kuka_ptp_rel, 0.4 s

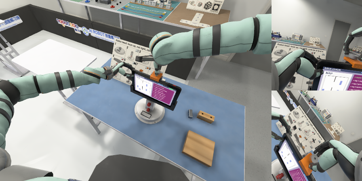R joints 105 35 -99 97 88 -80 123, 514 -15 341, -1 0 -100, 99 -11 -1, 30, tips 11 18 104, 18 61 105, 3 60 105. L joints 51 57 -68 95 16 0 118, 539 100 286, 5 -87 -48, -98 4 -17, 10, tips 12 -28 104, 17 -51 105, 3 -49 105. Torso joints 347. Base. Camera 88 14 730, 61 10 -79, 16 -99 0

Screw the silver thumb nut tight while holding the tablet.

R: PTP_REL {A1 -9.37, A2 9.10, A3 7.47, A4 -1.19, A5 2.11, A6 28.90, A7 -67.41}
R: GRIP(29.8)
R: SET_thumb({thumb_x 0.9, thumb_y 0.1, thumb_z 0.0})
R: SET_index({index_x -1.0, index_y 0.3, index_z 0.0})
L: PTP_REL {A1 -0.31, A2 -0.28, A3 0.03, A4 -0.50, A5 -0.22, A6 0.42, A7 -0.25}
L: GRIP(0.0)
SET_torso({t1 2.4})
